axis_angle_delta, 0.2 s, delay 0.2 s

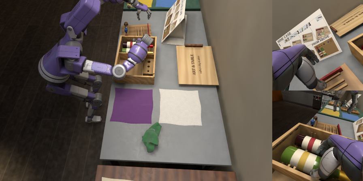R 523 16 78, -39 1 -92, 18 98 -6, 54, tips 15 15 124, 21 82 126, 4 87 125, -13 89 121. L 619 271 171, 7 -1 -100, -100 7 -7, 60, tips 15 -9 124, 21 -85 125, 4 -84 125, -13 -86 122. Base. Camera 452 -1133 1202, 2 56 -83, 99 -10 -4

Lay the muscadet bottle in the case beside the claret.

right position: -0.2 -0.2 4.4; rotation: -0.78 0.53 0.33 0.6; gripper: 7.6; thumb: 0.1 -1.7 -0.1; index: 0.0 0.1 0.0; middle: -0.1 0.8 0.0; ring: 0.0 0.5 0.0
left position: 0.0 0.0 0.0; gripper: 6.0; thumb: 0.0 0.0 0.0; index: 0.0 0.0 0.0; middle: 0.0 0.0 0.0; ring: 0.0 0.0 0.0
base: 0.0 0.0 0.0
